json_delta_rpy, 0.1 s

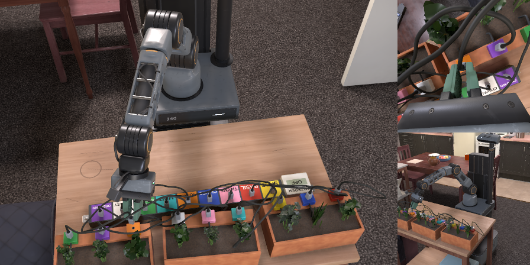R 669 -170 909, 53 -14 -84, -25 -97 0, 12. Base. Camera 1196 -68 1886, -61 7 -79, 11 99 0

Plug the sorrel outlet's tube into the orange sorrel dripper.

{"arm": {"position": {"x": 0.9, "y": -1.0, "z": -3.6}, "grip": 0.00}}
